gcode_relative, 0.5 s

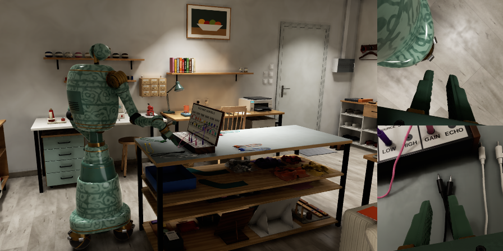R 205 -639 868, 53 -33 -79, -52 -85 0, 24. L 106 260 554, -19 0 -98, -1 100 0, 20. Base. Camera -1311 -1936 1404, 77 60 -20, 62 -79 1

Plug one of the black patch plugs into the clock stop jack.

T1 G91 G1 X40.1 Y-23.1 Z-35.1 A0.1 B0.0 C1.8 S16.7
